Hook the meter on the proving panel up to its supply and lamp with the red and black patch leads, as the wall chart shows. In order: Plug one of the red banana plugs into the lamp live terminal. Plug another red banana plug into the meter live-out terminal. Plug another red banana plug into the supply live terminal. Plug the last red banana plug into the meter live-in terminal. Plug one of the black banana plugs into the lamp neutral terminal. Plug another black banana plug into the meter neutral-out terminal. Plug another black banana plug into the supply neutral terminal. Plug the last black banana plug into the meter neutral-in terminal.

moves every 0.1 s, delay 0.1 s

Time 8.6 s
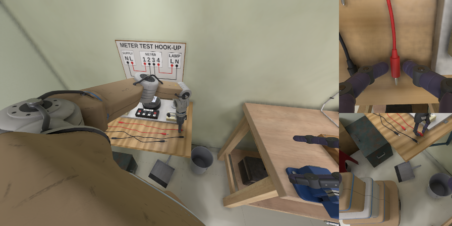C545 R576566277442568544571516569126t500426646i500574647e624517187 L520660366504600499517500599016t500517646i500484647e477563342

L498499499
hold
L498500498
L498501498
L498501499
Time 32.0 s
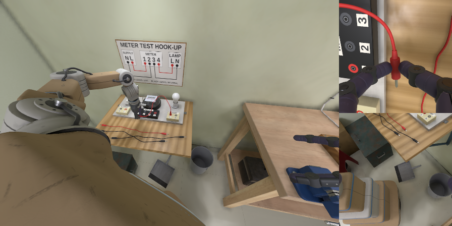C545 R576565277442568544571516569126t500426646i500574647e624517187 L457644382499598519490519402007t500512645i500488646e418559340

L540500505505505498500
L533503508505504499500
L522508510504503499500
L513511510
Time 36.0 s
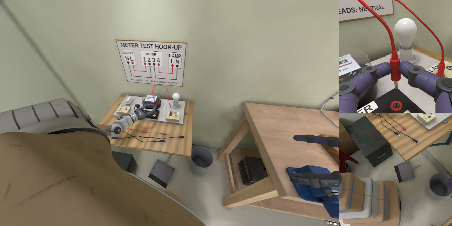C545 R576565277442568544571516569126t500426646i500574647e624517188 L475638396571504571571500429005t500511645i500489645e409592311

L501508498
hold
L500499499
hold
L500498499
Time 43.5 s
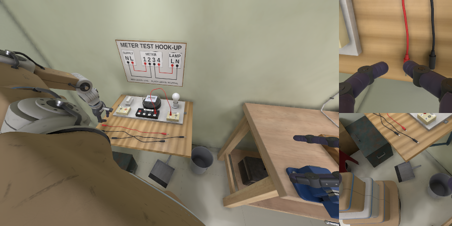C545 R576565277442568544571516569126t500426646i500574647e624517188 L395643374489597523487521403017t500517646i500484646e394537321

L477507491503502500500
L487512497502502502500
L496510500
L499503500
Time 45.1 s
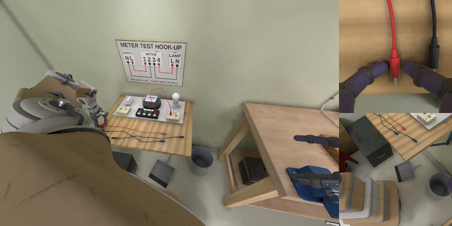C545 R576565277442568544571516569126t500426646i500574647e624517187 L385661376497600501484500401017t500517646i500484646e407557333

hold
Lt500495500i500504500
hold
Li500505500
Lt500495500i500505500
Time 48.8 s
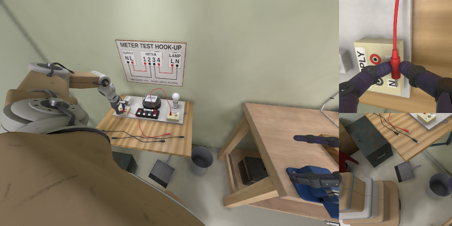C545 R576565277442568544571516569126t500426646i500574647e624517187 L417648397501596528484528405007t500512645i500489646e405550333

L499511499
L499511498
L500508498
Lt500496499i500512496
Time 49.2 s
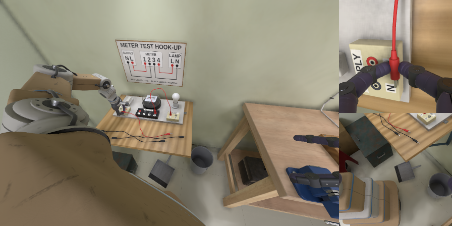C545 R576565277442568544571516569126t500426646i500574647e624517188 L416651398502596528484528405007t500511644i500487646e406552334

hold
hold
L499493497t500489495i500521491
L500481497499499499500t500480490i500532483
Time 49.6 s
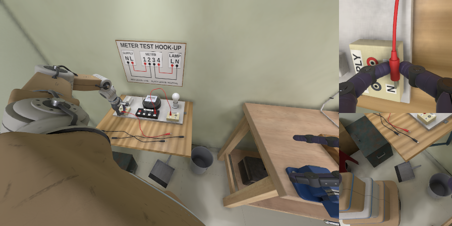C545 R576565278442568544571516569126t500426646i500574647e624517188 L416651399502596529484529406007t500511645i500488645e406552334

L503474500499490497500t500476487i500536478
L508476501499481495500
L512482503500473496500i500534479
L515487505501469496500
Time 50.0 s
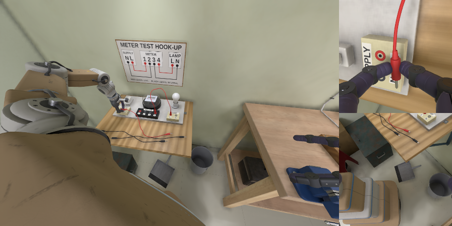C545 R576565277442568544571516569126t500426646i500574647e624517187 L418644398502596528498528404005t500512645i500490645e405549332

L517491507503468497500
L518492508503468497500
L518492510504468496500
L516492510506469495500e517505511
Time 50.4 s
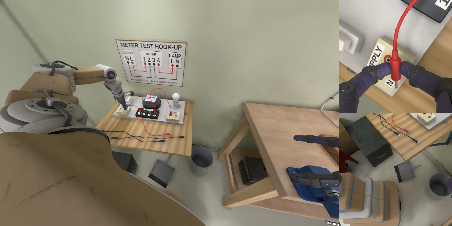C545 R576565277442568544571516569126t500426646i500574647e624517187 L424640402494595529541529413005t500512645i500490645e409551335

L513494509507475494500e509502505
L509494507508481493500e501498501
L506495505508485493500e496502497
L505495504508488492500e492510493
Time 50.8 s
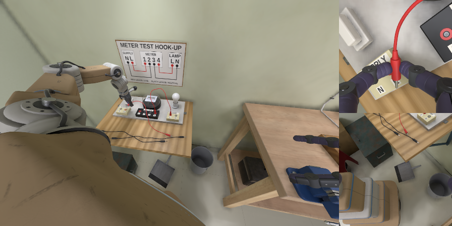C545 R576565277442568544571516569126t500426646i500574647e624517187 L429638406490593534571531437005t500512645i500490645e412552338

L502497502508492493500e488514489
L499498501509494493500
L498496501509496493500
L497496500509497492500
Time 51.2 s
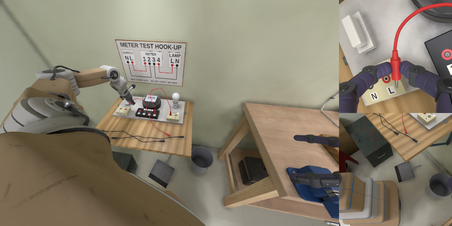C545 R576565277442568544571516569126t500426646i500574647e624517187 L431637408495590544582529451005t500512645i500490645e407555333

L497496500510497492500
L495498498512496491500e481511478
L495497498513496490500e481518473
L493497497515496489500e481533462
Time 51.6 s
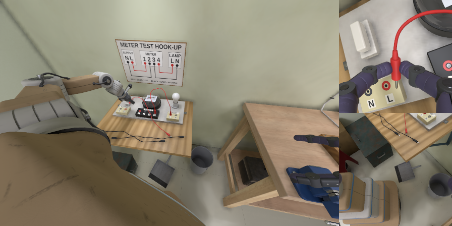C545 R576565277442568544571516569126t500426646i500574647e624517187 L430636409502583556587526459005t500512645i500490645e400558326

L490497496521494486500e484552446
L486498494526491485500e492561437
L485499493528488486500e503556441
L487500492528487487500e515551451
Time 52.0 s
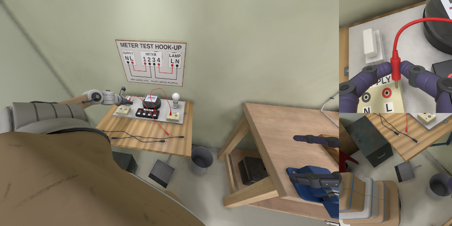C545 R576565277442568544571516569126t500426646i500574647e624517188 L427635409510565576594518472005t500512645i500490645e393576307

L489501492528486488500e526549460
L491502492528484490500t500475486e537548470
L494503493526484493500
L497503494522485495500
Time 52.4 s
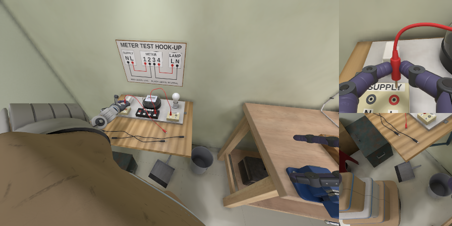C545 R576565277442568544571516569126t500426646i500574647e624517188 L420635407501531595600507497005t500512645i500490645e402595290

L499504495518486497500
L501506496514488498500
L502511497509492500500
L502512498
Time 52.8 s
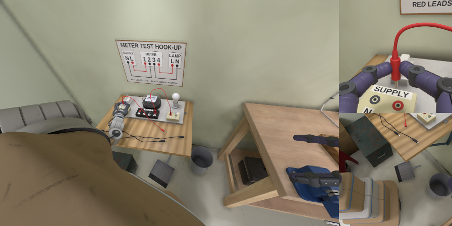C545 R576565277442568544571516569126t500426646i500574647e624517188 L418637405481505598598500519005t500512645i500489645e421608289

L501507499
hold
hold
hold
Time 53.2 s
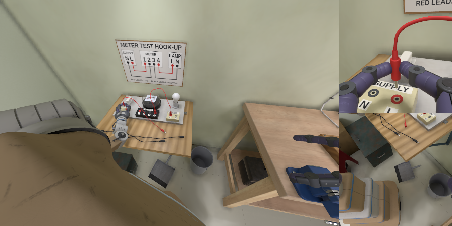C545 R576565277442568544571516569126t500426646i500574647e624517188 L418640405480503598598501520005t500512645i500489645e424609289

L500505499501500499500
L500511499
L500512499
L499509499
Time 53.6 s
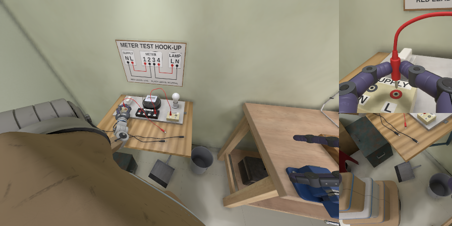C545 R576565277442568544571516569126t500426646i500574647e624517188 L418643405480502598598500520005t500512645i500489645e426610290

L499507499
L499505499
L500502499
L500500499
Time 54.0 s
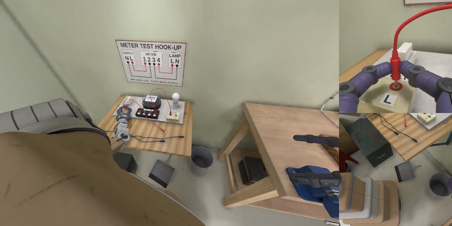C545 R576565277442568544571516569126t500426646i500574647e624517188 L418646405480502598598500520005t500512645i500489645e428610292

hold
hold
L500502499
L500504499
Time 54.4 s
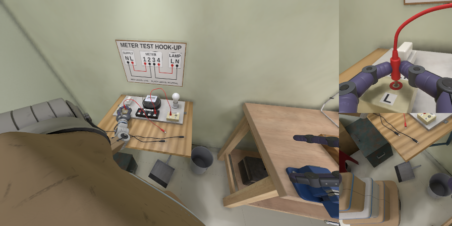C545 R576565277442568544571516569126t500426646i500574647e624517188 L418647405480502598598500520005t500511645i500489645e429610292

L500507499
L500508499
L500508499
L500507498
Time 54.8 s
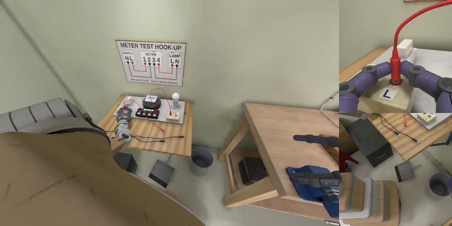C545 R576565278442568544571516569126t500426646i500574647e624517188 L418649406480502598598500520005t500511645i500489645e431611294

L500508498
L500508498
hold
hold
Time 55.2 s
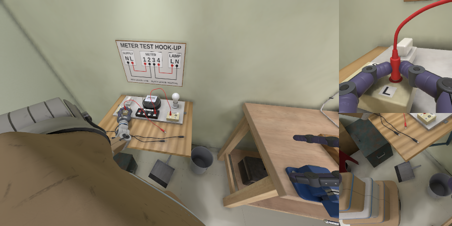C545 R576565278442568544571516569126t500426646i500574647e624517189 L418650406479501598598500521005t500511645i500489645e432611296

hold
hold
L500501498
L500499498
L500498498
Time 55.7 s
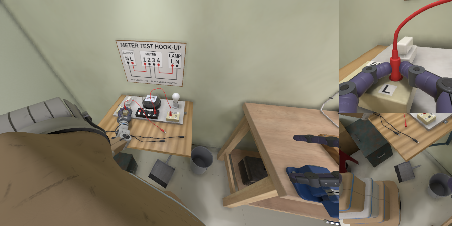C545 R576565278442568544571516569126t500426646i500574647e624517188 L418650406479502598598500521005t500511645i500489645e431611295

L500497498
hold
hold
L500498499t500481490i500526486
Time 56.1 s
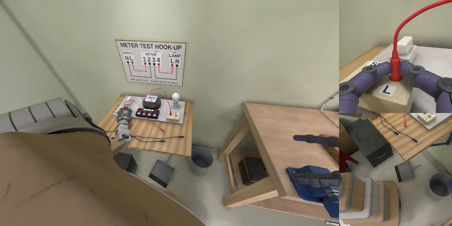C545 R576565277442568544571516569126t500426646i500574647e624517188 L418650405480503598598500520005t500511645i500489645e431611294

L500499499t500493497i500510496
L500499498t500501500i500499500
Lt500503500i500497500
L500499497t500504500i500496500
L501499496
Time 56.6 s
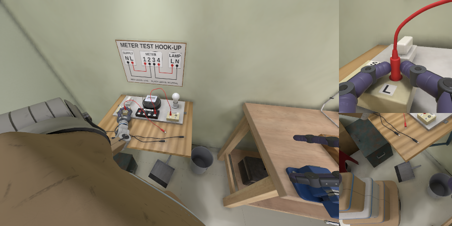C545 R576565277442568544571516569126t500426646i500574647e624517188 L418650405480502598598500520010t500514646i500487646e431611294

L501498493t500503500
L502497490t500502500i500498500
L503496485t500502500i500498500
L503494483i500498501
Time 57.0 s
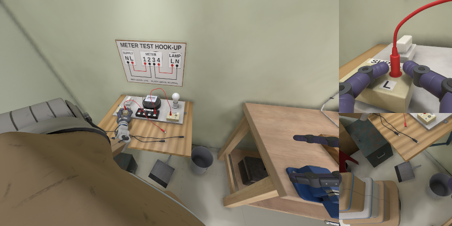C545 R576565277442568544571516569126t500426646i500574647e624517188 L419650402480503598598500520017t500518646i500484646e430611290

L502495487
hold
L500498499501500500500
hold
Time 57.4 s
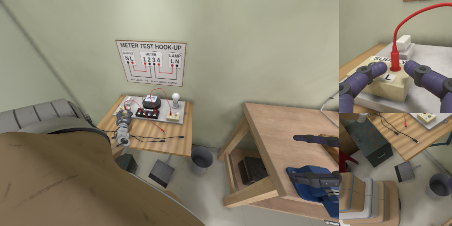C545 R576565277442568544571516569126t500426646i500574647e624517188 L420649399480503598598500521020t500518646i500482647e429612287

hold
hold
hold
L500498496498505500500t500499500i500504499
L502498493496512500500t500495499i500510497e469489492
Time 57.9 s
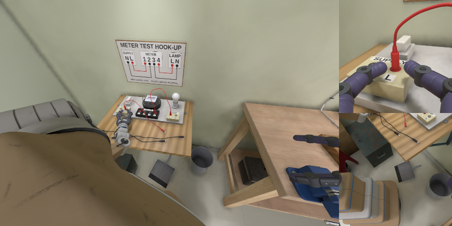C545 R576565277442568544571516569126t500426646i500574647e624517188 L420649399480502598598499520020t500518646i500482647e427611286

L504497493492520500500t500498500i500504499
L507497495489525501500t500500501i500498501
L510496496486530503500
L513496497484532505500
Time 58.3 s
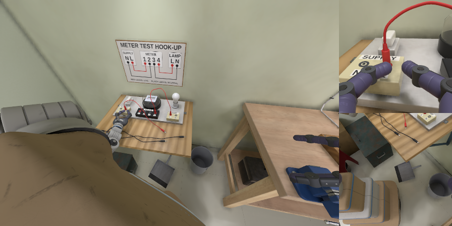C545 R576565277442568544571516569126t500426646i500574647e624517188 L423648396508515599600501491014t500517646i500486646e407600285

L515496496484533508500
L517496495484534510500
L518497494485534512500
L519496495486534513500
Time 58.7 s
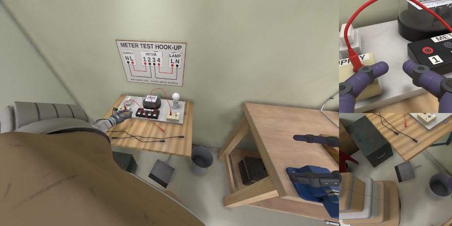C545 R576565278442568544571516569126t500426646i500574647e624517188 L430648394547538580585506448017t500517646i500484647e393581297

L519496494488533514500
L519496493490533515500
L520496492492532516500
L519495493494532517500
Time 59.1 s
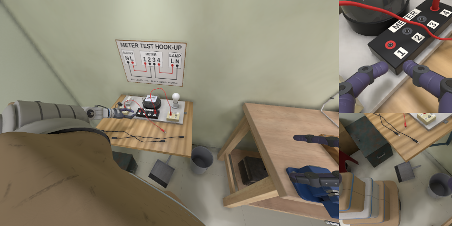C545 R576565277442568544571516569126t500426646i500574647e624517188 L439649391566560546551509415017t500517646i500484647e395567316

L516495493496529515500
L512494494498523512500
L512495492498521511500
L513496491499522511500
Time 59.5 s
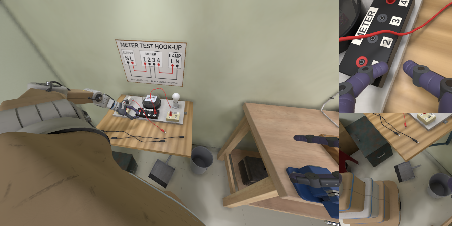C545 R576565277442568544571516569126t500426646i500574647e624517187 L445649388564574518515511402017t500517646i500484647e403561328

L516495491500524511500
L519496489501527512500
L521496488502530513500
L522496486504533514500
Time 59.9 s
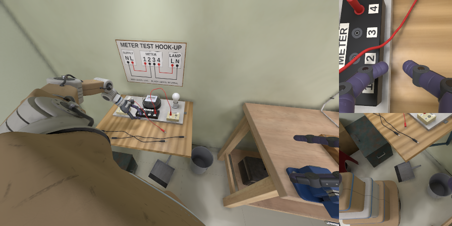C545 R576565277442568544571516569126t500426646i500574647e624517187 L450649385556583500484511402017t500517646i500484647e411562335

L522495486505535514500
L522496485505536512500
L522496485506536511500
L521497485506536510500
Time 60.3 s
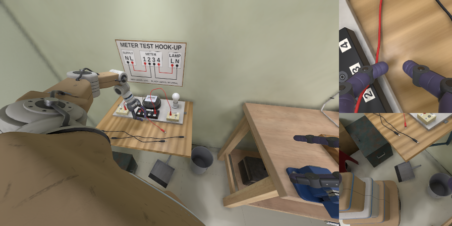C545 R576565277442568544571516569126t500426646i500574647e624517187 L458648380536592484439510422017t500517646i500484647e424559342

L520497485506536508500
L520497485507536507500e520492509
L519497485507536506500e517488507
L517497485507536506500e518488507
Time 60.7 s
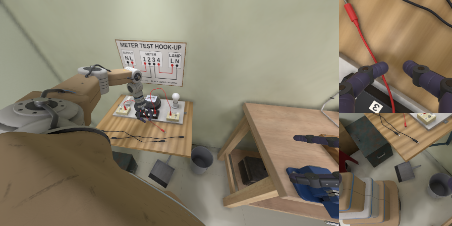C545 R576565277442568544571516569126t500426646i500574647e624517187 L465648374515597479408507462017t500517646i500484647e431557345

L516497486506536505500e519489506
L516496486506535504500e518490506
L515496486505536504500e518492504
L514496487505536504500e517495503
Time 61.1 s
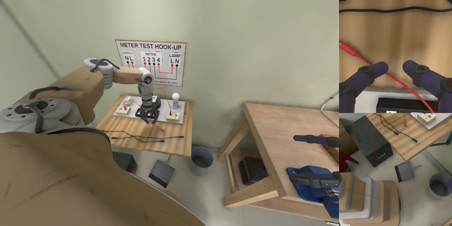C545 R576565277442568544571516569126t500426646i500574647e624517187 L471647369499599485401501513017t500517646i500484647e437552348

L513497488505536504500e516495502
L512496489505536503500
L512496489505536503500
L511496490506536503500
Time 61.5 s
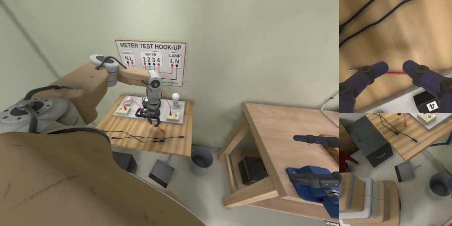C545 R576565277442568544571516569126t500426646i500574647e624517187 L476646365489599496421493560017t500517646i500484647e442550349

L511496490506536502500
L510496491505536502500
L510496492505536502500
L509496493506536501500
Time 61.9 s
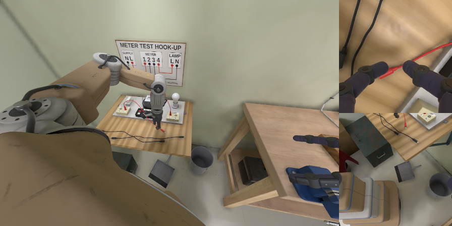C545 R576565277442568544571516569126t500426646i500574647e624517187 L481645362487599511462485591017t500517646i500484647e445549349

L507496494506535500500
L506496495506536500500
L506497496505535499500
L505498497505533499500
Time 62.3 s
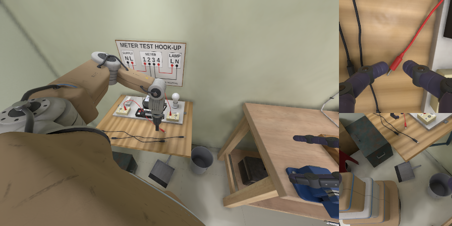C545 R576565277442568544571516569126t500426646i500574647e624517187 L485644360497597525518476595017t500517646i500484647e442548349

L504499498504531498500
L503499498503528497500
L502502500501522497500
L502508502500514497500
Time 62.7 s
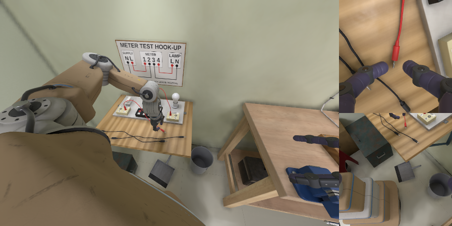C545 R576565277442568544571516569126t500426646i500574647e624517187 L487644360509595528551471581017t500517646i500484647e435548348

L501510503500506498500
L501506501
hold
hold
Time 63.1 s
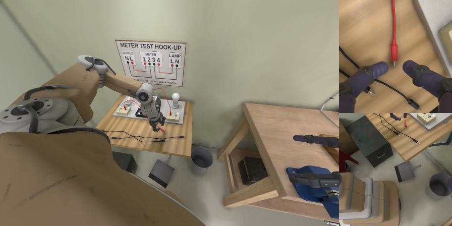C545 R576565277442568544571516569126t500426646i500574647e624517187 L488648361515595527561470574017t500517646i500484647e432550347

hold
hold
L502506504492502504500
L504514508484503507500
L506518510481503508500
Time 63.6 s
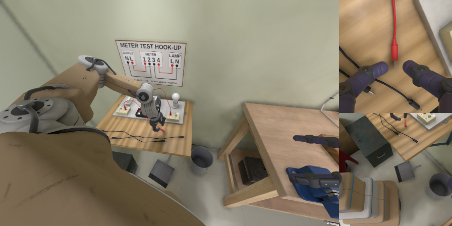C545 R576565277442568544571516569126t500426646i500574647e624517188 L488649361514596524562473574017t500517646i500484647e433550347

L505518508483503508500
L504516505489502506500
L502514502494501503500
L500512500
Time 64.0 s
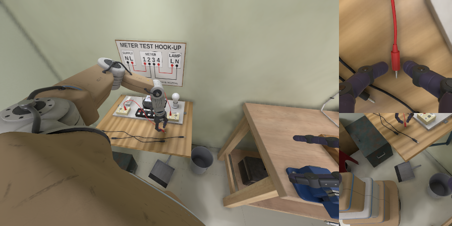C545 R576566277442568544571516569126t500426646i500574647e624517187 L490658364503600499566499575017t500517646i500484647e448555348

L500509499
L499505499
L499501499
L499500499
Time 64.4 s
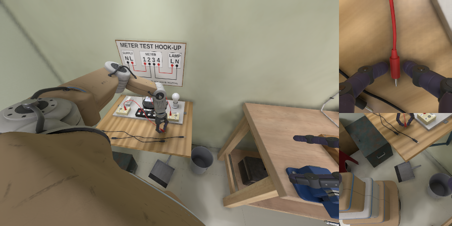C545 R576565277442568544571516569126t500426646i500574647e624517187 L490661365503600498566500575017t500517646i500484647e450556348

hold
Lt500495500i500505500
hold
Lt500494500i500505500
Lt500494500i500506500
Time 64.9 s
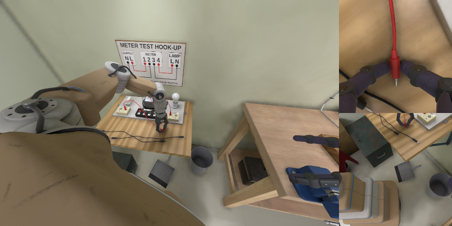C545 R576565277442568544571516569126t500426646i500574647e624517188 L490661365503600498566500575010t500513646i500487647e450556349

Lt500498499i500502499
Lt500496498i500507497
Lt500493496i500512494
hold
